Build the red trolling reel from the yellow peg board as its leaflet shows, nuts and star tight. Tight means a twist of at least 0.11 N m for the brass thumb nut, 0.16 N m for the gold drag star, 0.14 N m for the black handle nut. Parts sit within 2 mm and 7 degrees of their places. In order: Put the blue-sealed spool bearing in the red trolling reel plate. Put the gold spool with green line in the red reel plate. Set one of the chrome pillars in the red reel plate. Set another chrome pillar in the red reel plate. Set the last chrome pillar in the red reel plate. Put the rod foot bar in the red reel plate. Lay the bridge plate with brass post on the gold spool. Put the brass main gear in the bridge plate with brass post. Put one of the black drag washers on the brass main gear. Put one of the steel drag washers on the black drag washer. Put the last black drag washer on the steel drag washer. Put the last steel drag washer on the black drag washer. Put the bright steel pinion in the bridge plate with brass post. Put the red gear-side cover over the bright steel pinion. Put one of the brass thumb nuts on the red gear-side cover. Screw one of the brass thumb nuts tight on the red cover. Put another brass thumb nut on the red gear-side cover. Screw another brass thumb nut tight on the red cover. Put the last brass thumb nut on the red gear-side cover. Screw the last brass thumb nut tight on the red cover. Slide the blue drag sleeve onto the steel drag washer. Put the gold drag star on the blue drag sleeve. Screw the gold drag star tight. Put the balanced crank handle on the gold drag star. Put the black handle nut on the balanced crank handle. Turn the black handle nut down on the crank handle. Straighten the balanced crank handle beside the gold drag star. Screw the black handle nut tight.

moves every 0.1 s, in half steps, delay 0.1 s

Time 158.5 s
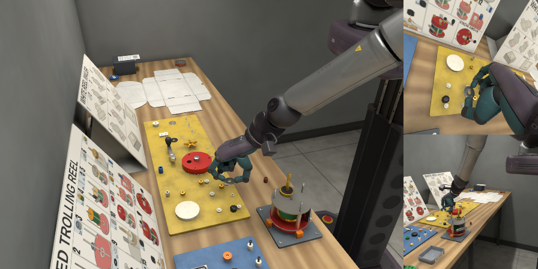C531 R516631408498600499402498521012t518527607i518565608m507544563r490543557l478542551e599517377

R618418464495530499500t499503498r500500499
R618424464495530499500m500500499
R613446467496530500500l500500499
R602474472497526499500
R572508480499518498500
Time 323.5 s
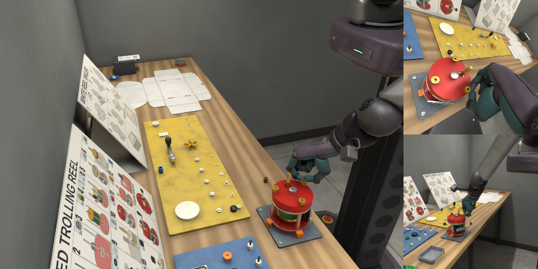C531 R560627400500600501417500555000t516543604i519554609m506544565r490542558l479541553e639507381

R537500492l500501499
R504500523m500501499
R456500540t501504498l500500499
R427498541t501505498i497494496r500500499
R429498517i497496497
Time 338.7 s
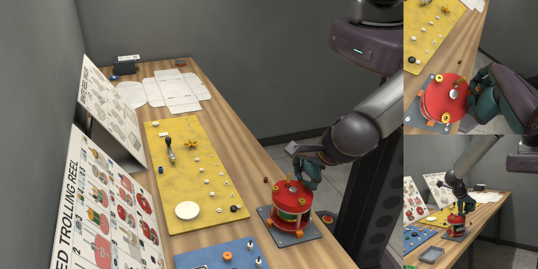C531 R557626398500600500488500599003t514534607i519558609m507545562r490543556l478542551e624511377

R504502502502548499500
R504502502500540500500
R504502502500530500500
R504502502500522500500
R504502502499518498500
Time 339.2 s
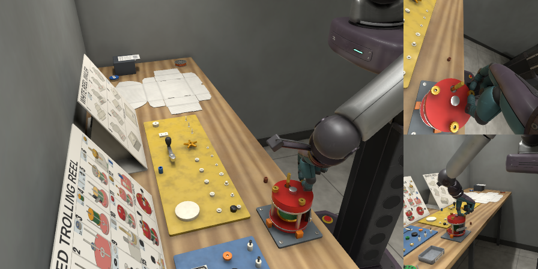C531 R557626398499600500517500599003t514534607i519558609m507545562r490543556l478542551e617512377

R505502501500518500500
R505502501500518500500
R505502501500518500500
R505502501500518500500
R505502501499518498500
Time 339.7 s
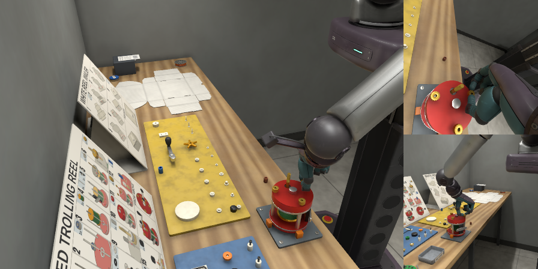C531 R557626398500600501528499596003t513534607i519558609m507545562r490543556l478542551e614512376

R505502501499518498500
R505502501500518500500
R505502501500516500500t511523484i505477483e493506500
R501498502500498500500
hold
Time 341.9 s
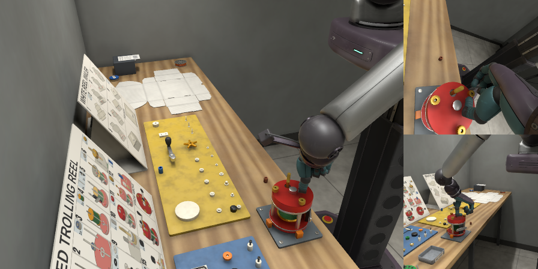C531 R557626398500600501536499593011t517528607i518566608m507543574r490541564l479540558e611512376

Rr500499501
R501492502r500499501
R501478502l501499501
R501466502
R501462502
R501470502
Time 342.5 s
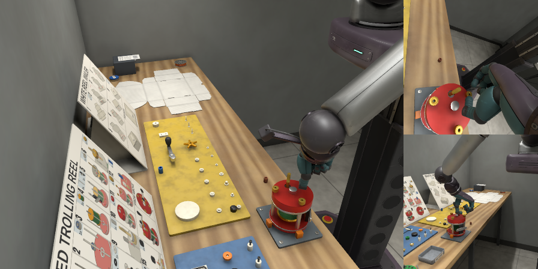C531 R557623398500600501536499593011t517529607i518566608m507543574r490540566l479539560e612510377

hold
hold
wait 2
Rt500499501i499501502
Rt501493509i498509511
Rt501479517i497524517
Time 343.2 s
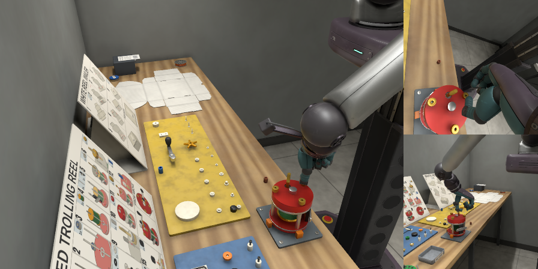C531 R557620398500600501536499593012t517528608i517567609m507543574r490540566l479539560e613507377

Rt500468515i499532513
Rt498469507i500525505
Ri501515499
Rt498491498
hold
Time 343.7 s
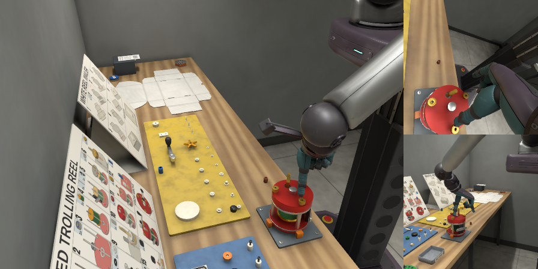C531 R557620398500600501536499593068t516490624i515604624m507543574r490540566l479539560e613508377

hold
R498478504500498500500t500507501i500493501
R491460508500494500500t500517501i500483501
R467452520500478500500i500484501
R442460532500462500500t500512500i500487500
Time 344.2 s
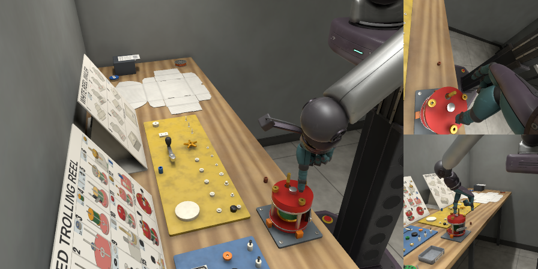C531 R556617398500600501534499594053t515500624i515592625m507543574r490540566l479539560e613506378

R415482544500444500500t500514500i500486500
R398504552498434501500t500515500i500487500
R391520556500428500500t500513500i500488500
R388528558500426500500t500510500i500489500
R388530558500426500500t500508500i500496500
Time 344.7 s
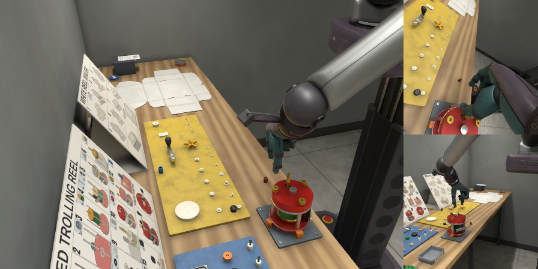C531 R538615407500600500494500600023t515520624i515573625m507543574r490540566l479539560e609504378

R388530558498426501500t500502500i500496500
R388530558499426503500t500503500i500497500
R388528558499426503500t500503499i500496499
R388530558499426503500t501514497i502487497m500500498r500500498l500501498
R388530558498426501500t500504499i500496499m499500500r500500499l500500499
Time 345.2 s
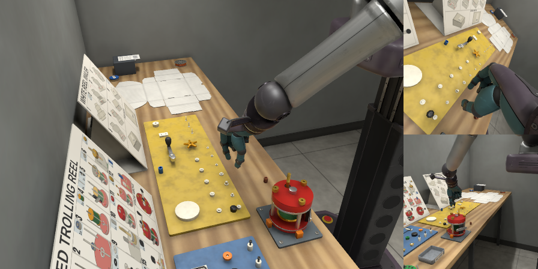C531 R514621418501600500444500583012t515527624i516565625m507543574r490540566l479539560e594507379

R386530559498426501500t501509498i501491498m500500498r500500498l500500498
R386528559498426501500t499494502i498507502m500500501r500500501l500500501
R388528558499426503500
R388528558499426503500
R388530558498426501500
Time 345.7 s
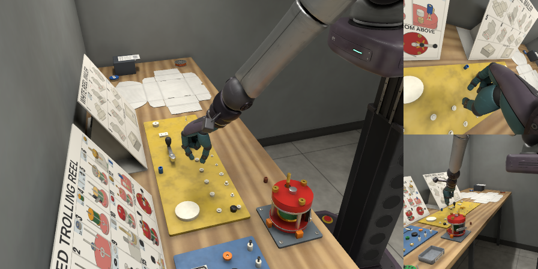C531 R491628430501600501410501544010t515529624i515565625m507543574r490540566l479539559e564505393

R387528556498426501500i500501500
R392526553497430502500
R403522549497438502500
R425522538497452502500
R451522527497468502500e454524602
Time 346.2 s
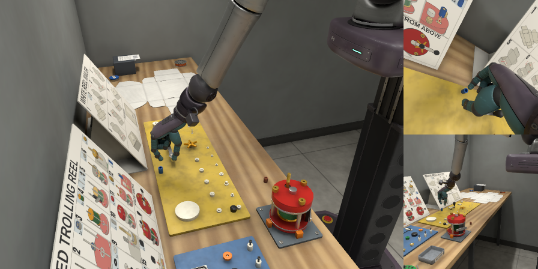C531 R469634441501600501400501496012t515527625i515566625m507543574r490540566l479539559e536504426

R474516515e476522554
Re491514520
hold
hold
hold
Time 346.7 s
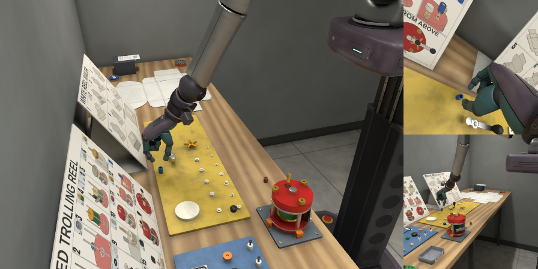C531 R464637443500600500401500486012t515527625i515566625m507543574r490540566l479539559e530507439

hold
hold
R503500501
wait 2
R503514501
R503528501
R503540501
R500538500
R503532501
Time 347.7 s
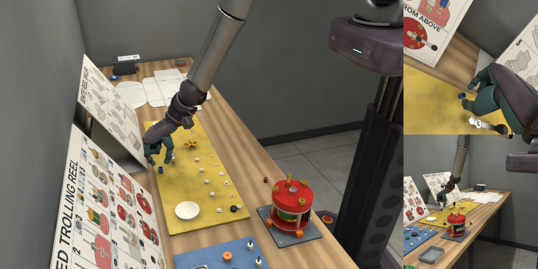C531 R464641443500600500401500486012t515527625i515566625m507543574r490540566l479539559e530510438

R501522502
R503514501
hold
hold
R501498502
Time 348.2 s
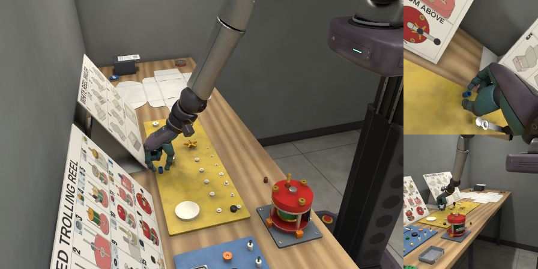C531 R464646443500600500401500486012t515527625i515566625m507543574r490540566l479539559e529515437

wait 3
Rt500506500i500495500
R501498502500498500500
Rt500506500i500495500
Rt500506500i501495500
Rt500505500i501495500
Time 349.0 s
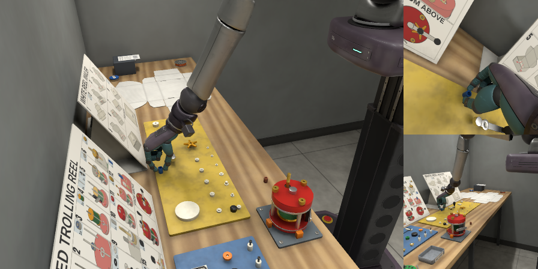C531 R464645443500600500401500486005t515533625i515561625m507543574r490540566l479539559e529515438

Rt500502499i500498499
R503500501t501506498i501494498m500500499r500500499l500500499
Rt501508497i501493497m500500497r500500497l501500497
Rt501509497i501492498
Rm500500497r500500497l501500497
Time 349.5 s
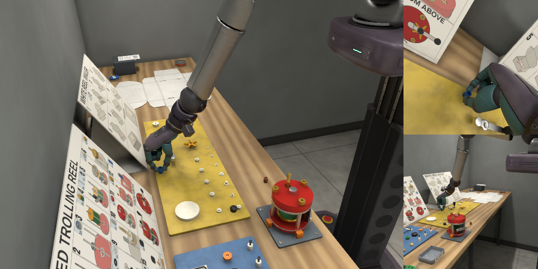C531 R464646443500600500401500485002t515535625i516559625m507544573r490540565l479539558e529515438

Rt501508498m500500497r500500497l500500498
Rm500500497r500500497l500500498
hold
Rm500500497r500501498l500501498
hold
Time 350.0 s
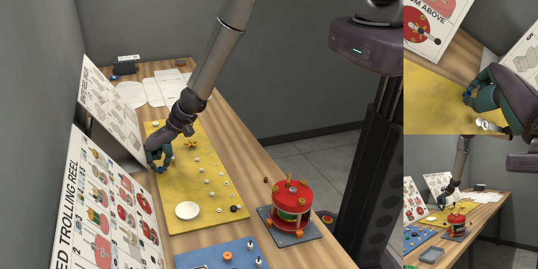C531 R464646443500600500401500485002t515535625i516559626m507544568r490540560l479539555e529515438

R501492502
R501482502m500501498r499501498l500501499
R503468501
R506454499
R521440492500496500500
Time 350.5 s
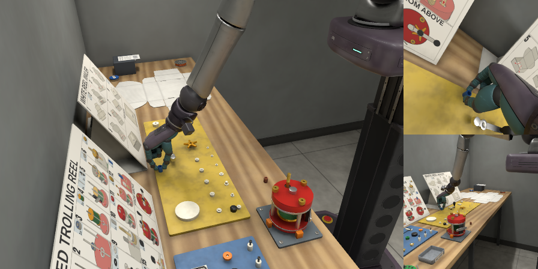C531 R464643443500600500401500485002t515535625i516559626m507545565r490541558l478541553e529513438

R543428479500490500500
R570428465500484500500
R592440452500478500500
R608454442500474500500
R616462440500472500500
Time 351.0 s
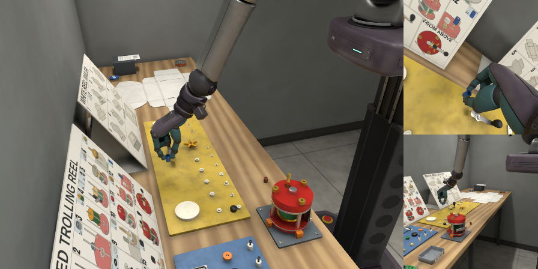C531 R473630438500600500402500478002t515535625i516559626m507545565r490541558l478541552e534499433

R619464438500472500500e549454438
R619464438500472500500e551456441
R619466438499472498500e554458442
R617466439499470498500
R617466439499470498500
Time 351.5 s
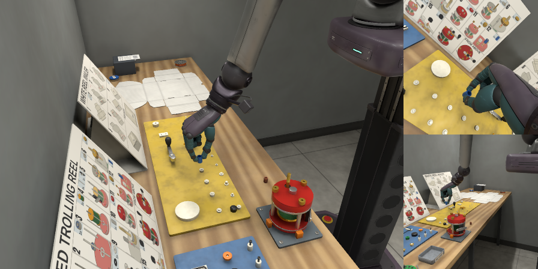C531 R497623425500600500409500459002t515535625i516559626m507545565r490541558l478541552e544489420

R617466439500470500500
R617466439500472500500
R617466439499472498500
R617464439499472498500
R620464440499472498500e575462462
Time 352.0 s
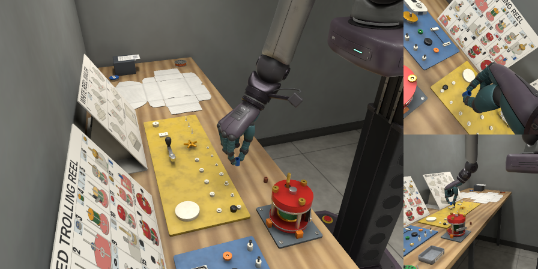C531 R521616411500600500419500441002t515535625i516559626m507545565r490541558l478541552e557481410

R615466443500472500500
R607468445500474500500
R588482457500478500500
R560500471
R535512484499492498500
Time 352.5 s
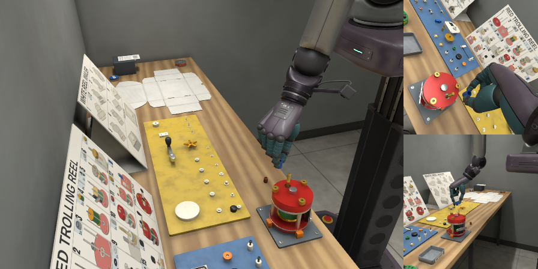C531 R544610399500600500432500427002t515535625i516559626m507545565r490541558l478541552e572473403

hold
hold
hold
R502500503
hold
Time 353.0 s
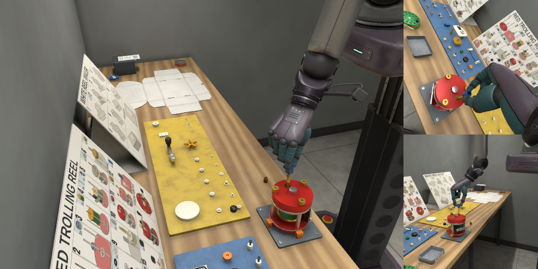C531 R548611397500600500434500424002t515535625i516559626m507545565r490541558l478541552e573475401

hold
R502500503498500501500
R500500504497500502500
R500502504495500503500
R500504504493500504500
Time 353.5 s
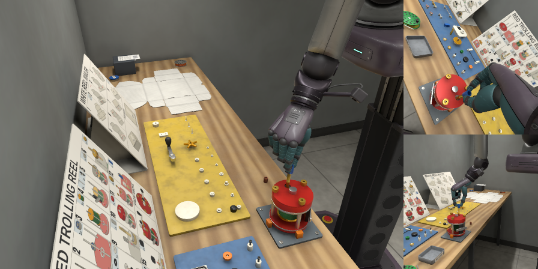C531 R548612397500600499434499424002t515535625i516559626m507545565r490541558l478541552e573475401

hold
R502504503
R501504502
R501504502
R501504502
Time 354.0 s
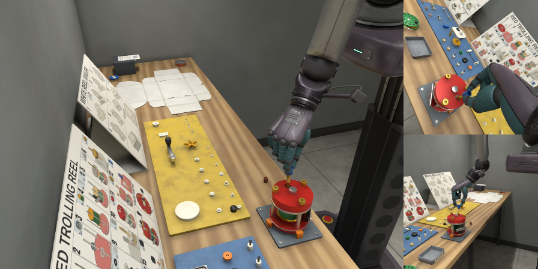C531 R548613397498600496434496425002t515535625i516559626m507545565r490541558l478541552e571478400

hold
R502502503
hold
hold
hold
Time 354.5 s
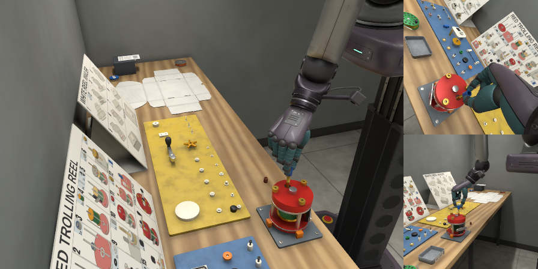C531 R548613397498600496434496425002t515535625i516559626m507545565r490541558l478541552e571479400

R502516499502500499500
R502532499503500498500
R502544496505500497500
R501542497506500499500e502540476
R502530499
R503518501
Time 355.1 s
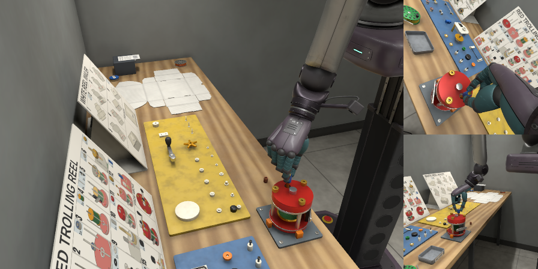C531 R548619397500600499434499425002t515535625i516559626m507545565r490542558l478541552e570484397

R503510501
R503506501
R503506501t503508498r500501500
hold
hold
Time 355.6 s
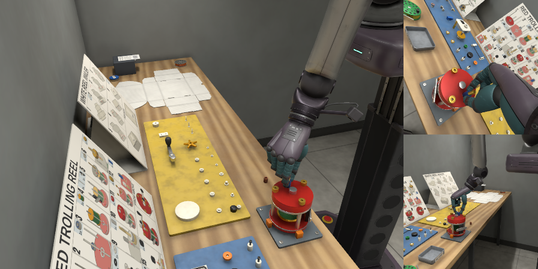C531 R548622397500600500434500425002t514535625i516559626m507545565r490542558l478541552e570487395

R503502501
hold
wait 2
R504502500
R505502501
R507502503
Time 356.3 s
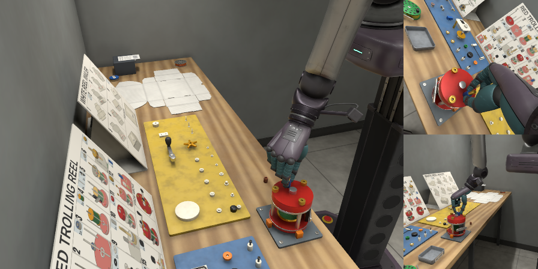C531 R548623397500600500434500425002t515535625i516559626m507545565r490542558l478541552e570488395

R505500504
R503500505
R501500506
hold
R499500505
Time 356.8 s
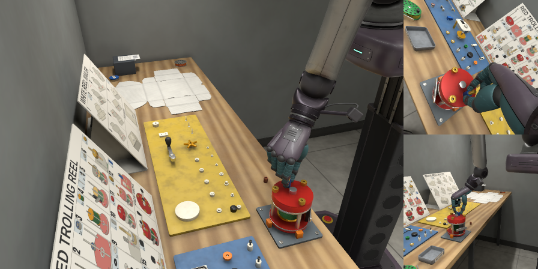C531 R548623397499600500434500424002t515535625i516559626m507545565r490542558l478541552e570488395

hold
R498500504
R497500502
R497500499
R499500498
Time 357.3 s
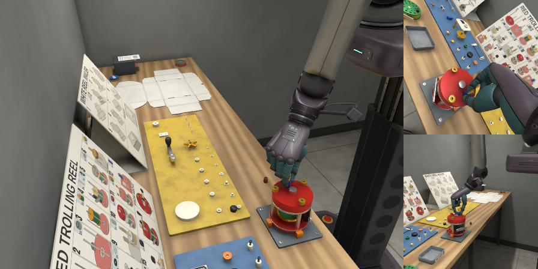C531 R548623397500600500435500424002t517535625i516559626m507545565r490542558l478541552e570488396

R501500497t499507498
R502500496
R503500498
R504500500
R505498501
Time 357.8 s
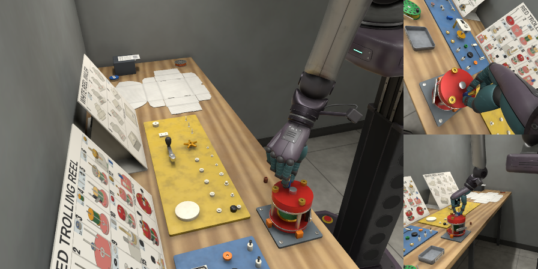C531 R548623397500600500434500425003t515534625i516558625m507545565r490542558l478541552e570488395

hold
R505498504
R502498503
R500500504t503509498i501494498
hold
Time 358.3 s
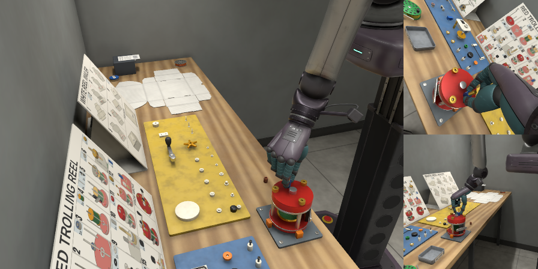C531 R548623397500600500434500424003t514534625i516558625m507545565r490542558l478541552e570488395

hold
hold
hold
R501500502
hold
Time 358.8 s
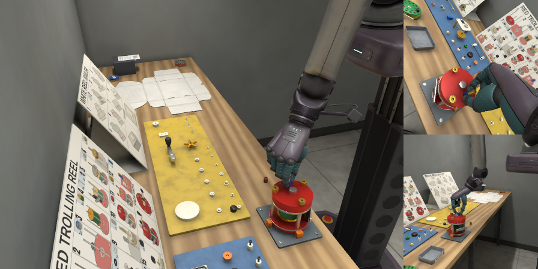C531 R548623397500600500434500424002t516535625i516559626m507545565r490542558l478541552e570488395

Rt500508498
hold
hold
Rt500504499i500496499
Rt501500500i500499500
Rt501498500i500502500
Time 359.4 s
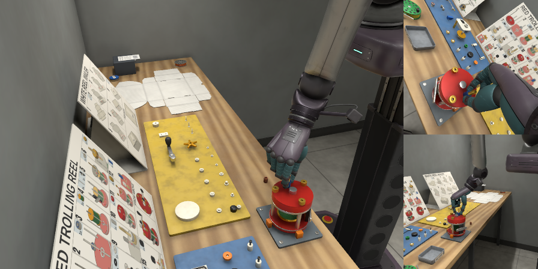C531 R548623397500600500434500424003t515534625i516559626m507545565r490542558l478541552e570488395

Rt501496500i500504500
Rt500495499i500505499m500500502r500500502l500500502
Ri499503500m500499505r500500503
Rt499499499m500500504r500500504l501498503
Rm499499506r500498505l501498503
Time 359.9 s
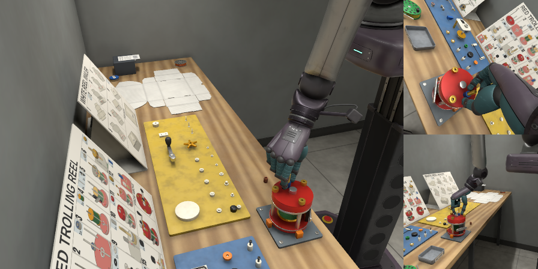C531 R548623397500600500434500424010t516529625i515564625m507544567r490542559l478541554e570488395

Rm499499505l500500503
Rr500499503l500500503
Rm500500502r500500502
hold
hold
R502470503l500500501
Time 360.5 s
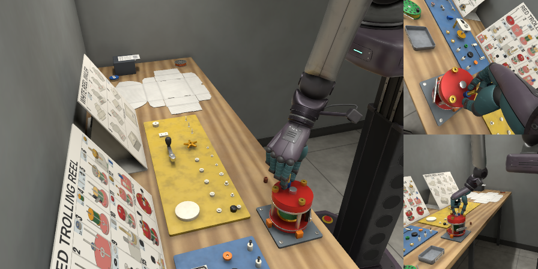C531 R548623397500600500434500424009t515529624i515564626m506543574r490540566l478540559e570488395

R500444507
R483438526
R465456551
R443484576e441492549
R430502593500498500500e422514553
